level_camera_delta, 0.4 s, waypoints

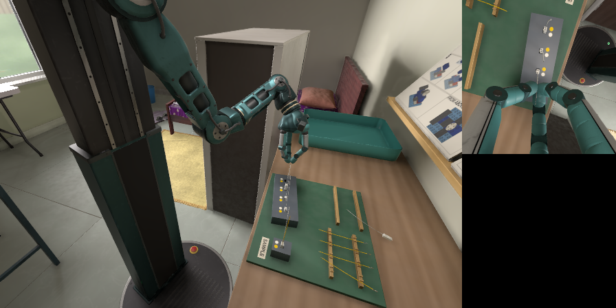R 205 412 595, -3 94 -34, -85 15 50, 0, tips 0 -11 152, 4 2 152, -4 2 152. Base. Camera 572, 1 55 83, 100 -2 0

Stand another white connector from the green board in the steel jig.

R500505500500500500501t500506497i491495494m509495494 B500500500
